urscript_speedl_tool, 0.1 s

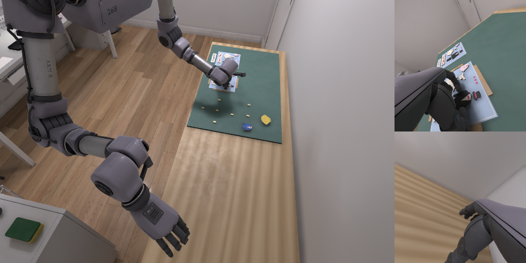R -64 614 161, 0 100 0, 84 0 -53, 96, tips 15 -12 123, 26 105 124, 5 106 125, -16 106 122, -40 102 103. L 188 821 981, 0 100 0, -3 0 -100, 20, tips 15 -22 109, 23 -69 110, 5 -45 64, -12 -42 57, -28 -39 52. Base. Camera 1654, 2 79 61, 100 -3 0

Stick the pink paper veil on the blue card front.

speedl(in_tool([0.000, 0.000, 0.000, 0.00, 0.00, 0.00]), a=5) # right
rq_move(0) # right
set_thumb([0.000, 0.000, 0.000]) # right
set_index([0.000, 0.000, 0.000]) # right
set_middle([0.000, 0.000, 0.000]) # right
set_ring([0.000, 0.000, 0.000]) # right
set_little([0.000, 0.000, 0.000]) # right
speedl(in_tool([-0.004, 0.000, 0.030, 0.00, 0.00, 0.00]), a=5) # left
rq_move(242) # left
set_thumb([0.000, 0.000, 0.000]) # left
set_index([0.000, 0.000, 0.000]) # left
set_middle([0.000, 0.000, 0.000]) # left
set_ring([0.000, 0.000, 0.000]) # left
set_little([0.000, 0.000, 0.000]) # left
set_base([0.000, 0.000, 0.00])
